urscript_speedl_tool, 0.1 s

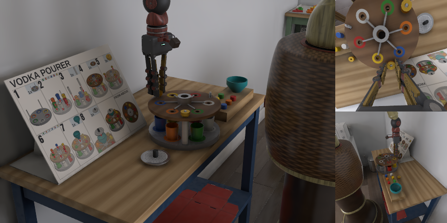R -34 489 1276, 0 100 -1, -71 -1 -71, 25. Camera 1448, 0 41 91, 100 1 0

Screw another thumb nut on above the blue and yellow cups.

speedl(in_tool([0.000, 0.000, 0.000, -0.02, 0.01, 2.20]), a=5)
rq_move(213)
